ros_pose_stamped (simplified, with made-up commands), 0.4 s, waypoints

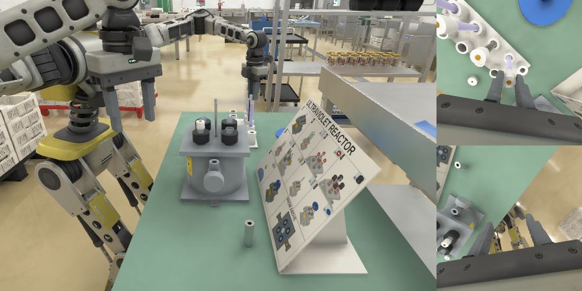R 356 -310 331, 0 0 -100, -43 -90 0, 58. L 458 354 190, 0 0 -100, 71 -70 0, 21. Base. Camera 641 -725 523, -26 85 -45, 96 29 1
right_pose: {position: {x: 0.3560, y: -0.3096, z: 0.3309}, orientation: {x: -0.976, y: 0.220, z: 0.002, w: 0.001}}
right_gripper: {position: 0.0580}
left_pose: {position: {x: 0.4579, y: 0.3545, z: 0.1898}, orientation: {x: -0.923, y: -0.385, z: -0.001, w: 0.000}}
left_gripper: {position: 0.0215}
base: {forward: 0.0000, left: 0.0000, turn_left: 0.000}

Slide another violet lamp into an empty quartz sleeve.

right_pose: {position: {x: 0.3559, y: -0.3096, z: 0.3310}, orientation: {x: -0.976, y: 0.220, z: 0.002, w: 0.001}}
left_pose: {position: {x: 0.4578, y: 0.3545, z: 0.2194}, orientation: {x: -0.923, y: -0.385, z: -0.001, w: -0.001}}
left_gripper: {position: 0.0000}
